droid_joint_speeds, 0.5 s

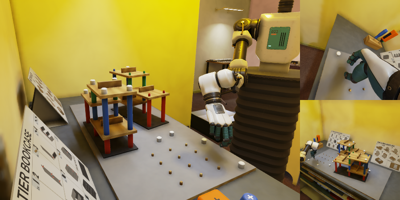R joints 39 -8 65 17 -77 -40, 611 -81 89, -3 1 -100, 72 70 -1, 30, tips 15 24 124, 24 70 125, 6 69 125, -10 40 66, -21 39 59. Torso joints 447. Base. Camera 1311 93 450, -78 -55 -30, -58 81 1

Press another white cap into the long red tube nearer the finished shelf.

[0.28, -0.16, -0.69, 0.10, 0.26, -0.46, 0.68, 0.000, 0.000, 0.000, 0.000, 0.000, 0.000, 0.000, 0.000, 0.000, 0.000, 0.000, 0.000, 0.000, 0.000, 0.000, 0.000, 0.000, 0.000, 0.000]
